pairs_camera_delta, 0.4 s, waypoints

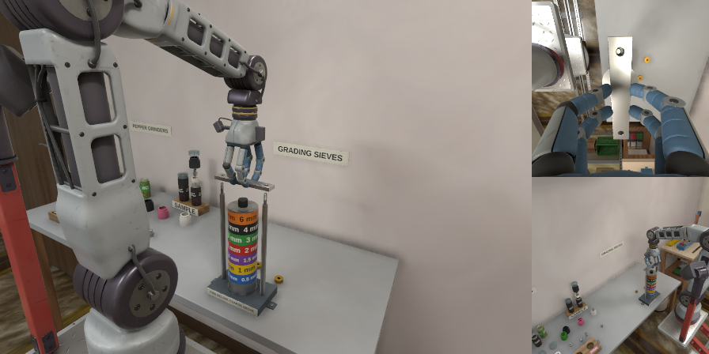R -55 4 760, -3 95 31, 49 -26 83, 23, tips 19 -18 146, 18 20 146, -18 20 146, -18 -19 146. Base. Camera 599, 3 -95 -32

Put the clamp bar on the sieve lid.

position x=-1 y=+9 z=+2 rotation rx=+0.0 ry=-0.8 rz=-0.3 grip=-15 thumb thumb_x=+0 thumb_y=+12 thumb_z=-4 index index_x=+0 index_y=-16 index_z=-5 middle middle_x=+0 middle_y=-17 middle_z=-6 ring ring_x=+0 ring_y=+16 ring_z=-6 | base forward=+0 left=+0 turn_left=+0.0
